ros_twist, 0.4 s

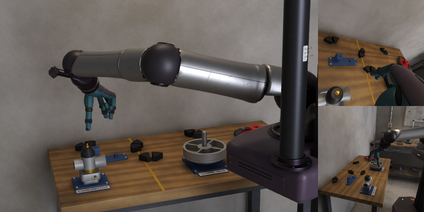R 608 272 1040, 0 0 -100, 49 -87 0, 96, tips 15 -12 123, 24 106 124, 7 106 125, -10 40 66, -22 39 60. Camera -779 991 1563, 79 -54 -30, -57 -82 -4

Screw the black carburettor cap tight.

finished: true
